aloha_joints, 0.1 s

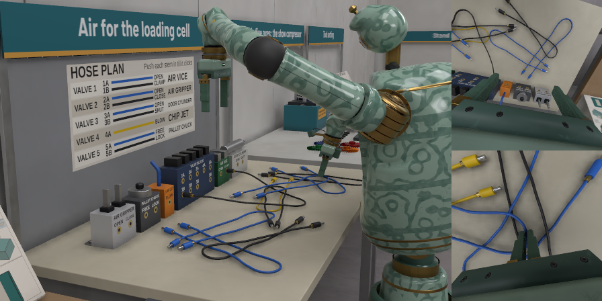R joints 112 97 -125 116 -125 65 2, 388 -474 28, 26 3 -97, 8 -100 -1, 5. L joints 133 37 -100 84 162 -129 94, 517 218 360, 0 0 -100, 0 100 0, 110. Torso joints 274. Base. Camera -88 1547 532, 39 -90 -20, -92 -40 0
[2.320, 0.644, -1.737, 1.468, 2.819, -2.257, 1.649, 1.00, 1.963, 1.689, -2.185, 2.031, -2.177, 1.141, 0.038, 0.04, 0.274, 0.000, 0.000, 0.000]

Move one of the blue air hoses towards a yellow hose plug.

[2.320, 0.644, -1.737, 1.468, 2.819, -2.257, 1.649, 1.00, 1.963, 1.689, -2.184, 2.031, -2.177, 1.141, 0.037, 0.00, 0.274, 0.000, 0.000, 0.000]
